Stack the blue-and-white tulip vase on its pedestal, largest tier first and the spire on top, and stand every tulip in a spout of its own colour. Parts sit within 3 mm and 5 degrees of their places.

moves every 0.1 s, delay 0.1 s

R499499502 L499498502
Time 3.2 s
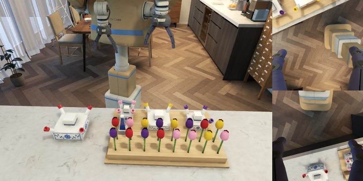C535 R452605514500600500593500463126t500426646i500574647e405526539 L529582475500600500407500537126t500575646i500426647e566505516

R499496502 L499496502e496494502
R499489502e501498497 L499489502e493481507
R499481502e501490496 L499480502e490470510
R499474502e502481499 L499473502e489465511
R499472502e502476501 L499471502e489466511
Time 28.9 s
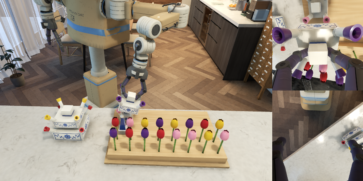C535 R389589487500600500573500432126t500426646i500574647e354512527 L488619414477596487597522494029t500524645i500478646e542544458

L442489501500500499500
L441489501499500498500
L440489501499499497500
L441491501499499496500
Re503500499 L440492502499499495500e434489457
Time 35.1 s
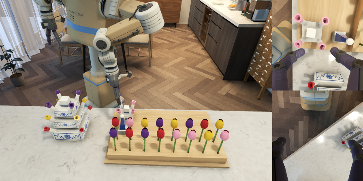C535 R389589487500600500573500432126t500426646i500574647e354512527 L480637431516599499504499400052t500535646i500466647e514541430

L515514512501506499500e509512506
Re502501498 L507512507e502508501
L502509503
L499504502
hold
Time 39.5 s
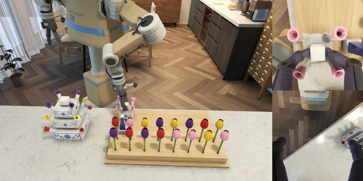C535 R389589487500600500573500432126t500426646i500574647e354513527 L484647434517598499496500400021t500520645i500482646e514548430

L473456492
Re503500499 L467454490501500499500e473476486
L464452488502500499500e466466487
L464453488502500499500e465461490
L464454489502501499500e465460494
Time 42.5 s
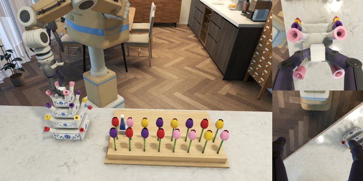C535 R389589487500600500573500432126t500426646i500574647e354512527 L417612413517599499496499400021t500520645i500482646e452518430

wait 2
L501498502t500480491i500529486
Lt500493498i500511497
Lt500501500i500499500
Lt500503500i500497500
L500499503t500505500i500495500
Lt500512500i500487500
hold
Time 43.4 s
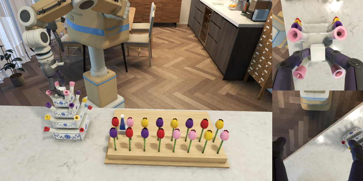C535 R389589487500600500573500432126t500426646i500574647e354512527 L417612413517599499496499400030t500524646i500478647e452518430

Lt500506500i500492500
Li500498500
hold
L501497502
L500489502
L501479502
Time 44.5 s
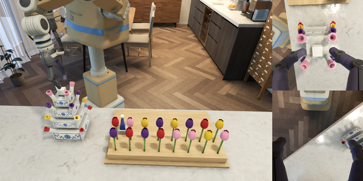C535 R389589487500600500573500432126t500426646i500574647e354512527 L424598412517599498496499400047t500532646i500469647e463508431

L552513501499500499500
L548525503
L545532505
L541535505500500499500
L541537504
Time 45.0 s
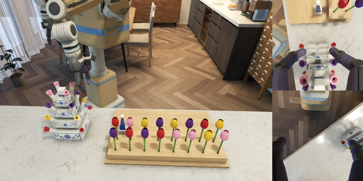C535 R389589487500600500573500432126t500426646i500574647e354512527 L450609412517598498496498400047t500532646i500469647e485516426

L541537502e532531495
L544536499501500500500e536538497
L545532496e539534502
L544527493501499500500e536530506
L538523493e529527507
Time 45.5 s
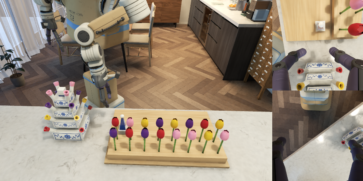C535 R389589487500600500573500432126t500426646i500574647e354513527 L472628411518598499496500400047t500532646i500469647e504532426

L530519493e520521506
L516517496e508514502
L505514499e500511499
L501508502
L500502502
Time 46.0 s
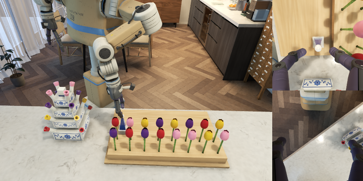C535 R389589487500600500573500432126t500426646i500574647e353512527 L482638408518598500497501400047t500532646i500469647e509540427

hold
hold
L499507502
L499518502499501501500e495511497
L499525501e493515497
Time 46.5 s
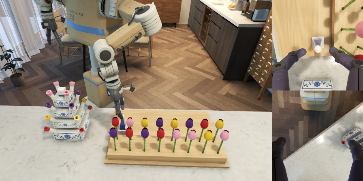C535 R389589487500600500573500432126t500426646i500574647e354512527 L482641408518598500497500400047t500532646i500469647e509542427

L500526501e493517498
L500526502e491518497
L500526502e490517497
L500521502
L500515502
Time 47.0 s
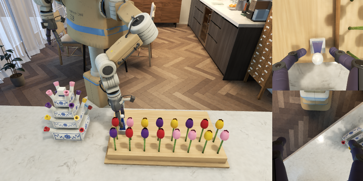C535 R389589487500600500573500432126t500426646i500574647e354512527 L482655408518598499496500400047t500532646i500469647e505550426

L500507502
hold
hold
hold
Lt500495500i500505500
hold
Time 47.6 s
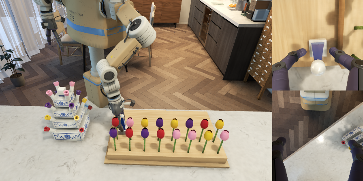C535 R389589487500600500573500432126t500426646i500574647e354512527 L482658408517599499496500400046t500532646i500469647e504551426

Li500505500
Lt500495500i500506500
Li500505500
Lt500496500i500505500
Lt500496500i500506500
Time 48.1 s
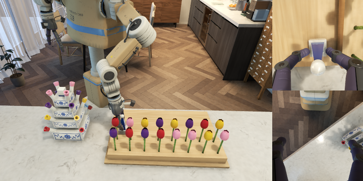C535 R389589487500600500573500432126t500426646i500574647e354512527 L482658408517599499496500400030t500524646i500477647e504551426

Lt500496500i500505500
Lt500496500i500505500
Lt500496500i500506500
Lt500498500i500504499
Lt500494498i500511496
Lt500489495i500518492
Lt500487495i500519492
L500494501t500486495i500520492
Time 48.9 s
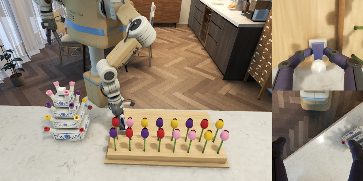C535 R389589487500600500573500432126t500426646i500574647e354512527 L482658408517599499496500400020t500520645i500483646e504551426

L500486502
L497480504
L493480508
L484477513500500499500
L476472519
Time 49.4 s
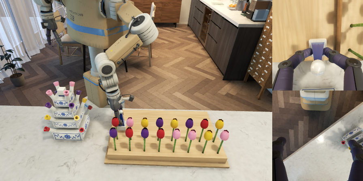C535 R389589487500600500573500432126t500426646i500574647e354512527 L479650411517599499496499400020t500519646i500483647e506547426

L469465522501500498500
Re503501499 L467459522501500498500e475482491
Re503501499 L468454519500500498500e470472491
L470451515500500498500e468463495
L472449510501500498500e471459498
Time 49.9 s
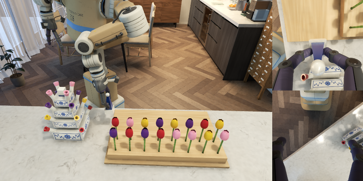C535 R389589487500600500573500432126t500426646i500574647e354513527 L463630420520598498496499400020t500519646i500483647e495536423

L472447505e471454503
L473448501501500499500e472451508
L473448498e473453512
L471448495e473457515
L469451492e472464516
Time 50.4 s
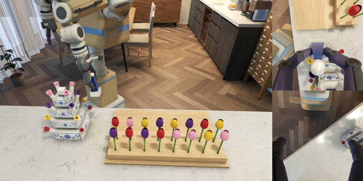C535 R389589487500600500573500432126t500426646i500574647e354512527 L449603419521598499496500400020t500519646i500483647e481512427

L464456489500500501500e467468518
L459463488500500502500e461476517
L455474490500500502500e457487514
L452487494499500502500
L457499498499499502500
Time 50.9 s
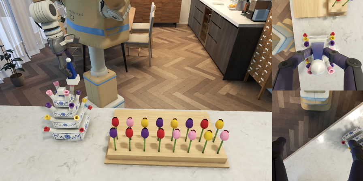C535 R389589487500600500573500432126t500426646i500574647e354512527 L427588413519598499496500400020t500519646i500483647e462502435

L466506501
L479510503
L491512503
L498509503
L501504503500500501500
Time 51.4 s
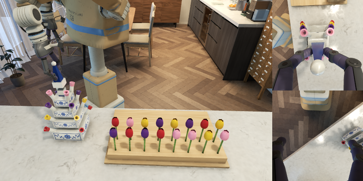C535 R389589487500600500573500432126t500426646i500574647e354512526 L417593413518598499497500400019t500519646i500483647e452506436

hold
L500498502
hold
hold
L501504503
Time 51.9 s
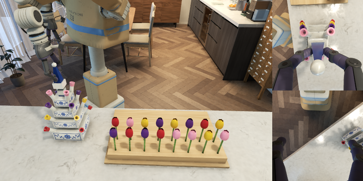C535 R389589487500600500573500432126t500426646i500574647e354512527 L417593413517599499497500400019t500519646i500483647e452506435

L502510503500501500500
L501512503
L501511502
L500509502
L500508503
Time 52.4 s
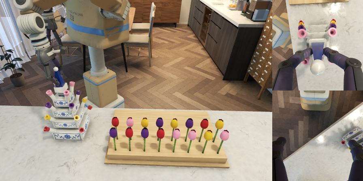C535 R389589487500600500573500432126t500426646i500574647e354512527 L417599413517599499496500400019t500519646i500483647e452510433

hold
L500500502
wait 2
Lt500490496i500515494
Lt500497499i500505498
Lt500501500i500499500
Lt500503500i500497500
Lt500505500i500495500
Lt500509500i500490500
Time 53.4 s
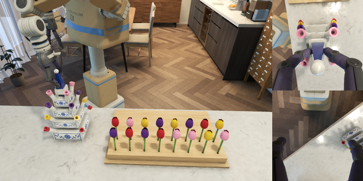C535 R389589487500600500573500432126t500426646i500574647e354512526 L417601413517599499496500400024t500521646i500480647e452510433

Lt500506500i500492500
hold
L501497502
L501489502
L500480503
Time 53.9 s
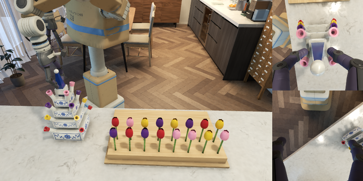C535 R389589487500600500573500432126t500426646i500574647e354512527 L417600413517599499496500400039t500528646i500472647e453510433

L500473503
L500472503i500501500
L501475502
L505480502500499500500
L515492501500497500500
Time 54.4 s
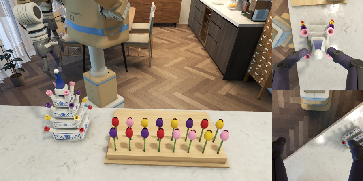C535 R389589487500600500573500432126t500426646i500574647e354512526 L417588413517599499496500400039t500528646i500473647e454503437

L526505501499495501500
L536519501498491503500e538507485
L541529503498486504500
L539534504498484505500
L536536504497482506500
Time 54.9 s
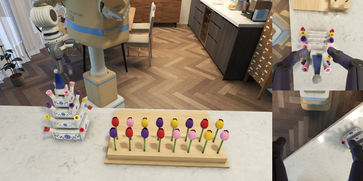C535 R389589487500600500573500432126t500426646i500574647e354513527 L433596413513599499512498401039t500528646i500473647e475508429

L533538504495482506500
L532539505495482506500e543534490
L533540504495482507500e544538494
L533539503494483507500e545541499
L534539503493483507500e546545504
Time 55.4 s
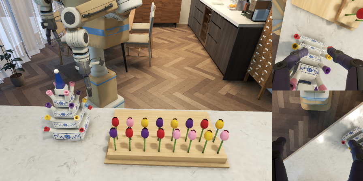C535 R389589487500600500573500432126t500426646i500574647e354513527 L450617414502600494543493410039t500528646i500473647e499526425

L534537503492483507500e546544510
L535534502492484507500e546538517
L537533501491484507500e548532525
L538529499491484507500
L541526498490484508500
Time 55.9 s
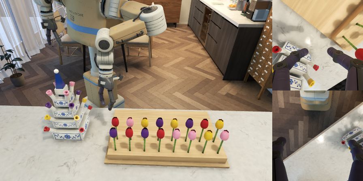C535 R389589487500600500573500432126t500426646i500574647e354513527 L468637414493598479569490428039t500528646i500473647e523545435

L541521497490485508500e542508538
L542517496489485507500e535501537
L544512494489485507500e530494536
L544508493489486508500e523489531
L545504492488486508500e513484522
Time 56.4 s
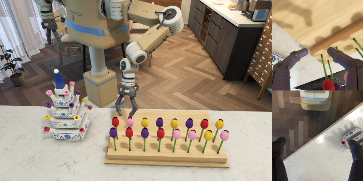C535 R389589487500600500573500432126t500426646i500574647e353512527 L490646411490591460587489453039t500528646i500473647e540544454

L545501491487486507500e507485511
L544496489487486507500e502486504
L543494489487487507500e497489495
L545492488487486507500e494495491
L546490487487487507500e492497487
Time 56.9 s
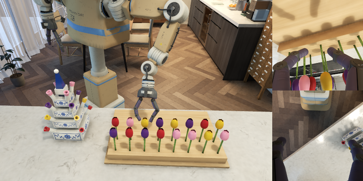C535 R389589487500600500573500432126t500426646i500574647e354513527 L514646404492580440597493478039t500528646i500473647e541538456

L547488484488488506500e491500486
L544487483490490505500e492501488
L536489483493493504500e493502490
L528493484495496502500e493504490
L515501484e492512488
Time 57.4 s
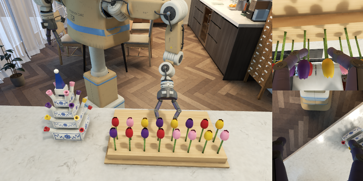C535 R389589487500600500573500432126t500426646i500574647e354513527 L537641395497568427600500496039t500528646i500473647e537538451

L506509483
L501512485
L499509488
L499504495
hold
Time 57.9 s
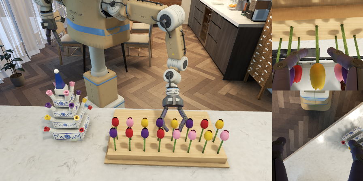C535 R389589487500600500573500432126t500426646i500574647e353513527 L539646387498567426600500497039t500528646i500473647e534544447

L500499502
hold
hold
Lt500496500i500505500
hold
